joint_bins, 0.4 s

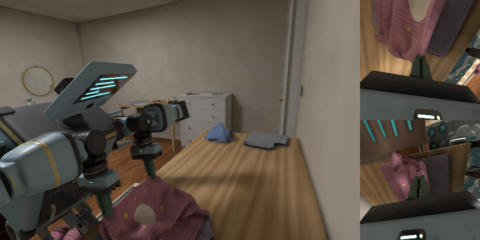R joints 139 36 -88 132 -81 91 4, 382 -115 952, 16 1 -99, -99 -2 -16, 4. L joints 137 34 -85 130 98 -93 8, 385 108 954, 17 1 -99, -99 -3 -17, 3. Torso joints 332. Base. Camera 796 -462 1333, -43 87 -24, 90 43 -4

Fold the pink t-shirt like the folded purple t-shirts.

145 125 140 104 128 142 109 0 146 127 139 103 128 116 106 1 128 128 128 128
